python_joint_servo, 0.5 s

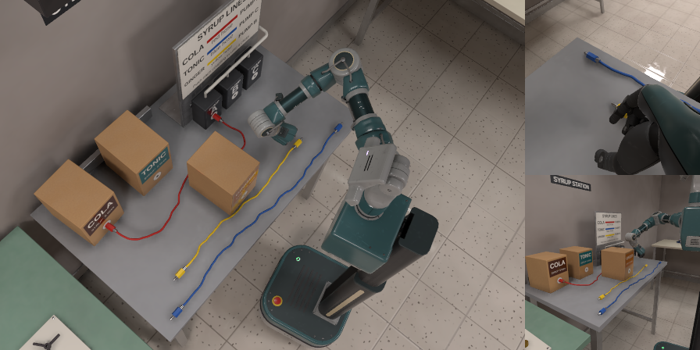R joints 97 51 -121 111 -94 102 66, 410 -315 98, 30 -52 -80, -95 -15 -26, 25, tips 15 19 125, 15 74 125, 6 43 74, -10 40 66, -21 40 60. Torso joints 759. Base. Camera 191 577 1665, 11 -40 -91, -88 -46 9
arm.servo_j([1.688, 0.896, -2.116, 1.931, -1.638, 1.773, 1.149])
arm.gripper.move(0.025)
arm.move_thumb(0.015, 0.019, 0.125)
arm.move_index(0.015, 0.074, 0.125)
arm.move_middle(0.006, 0.043, 0.074)
arm.move_ring(-0.010, 0.040, 0.066)
arm.move_little(-0.021, 0.040, 0.060)
torso.move(0.759)
base.move(0.000, 0.000, 0.000)

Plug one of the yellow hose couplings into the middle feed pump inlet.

arm.servo_j([1.550, 0.865, -2.098, 1.847, -1.428, 1.754, 1.380])
arm.gripper.move(0.024)
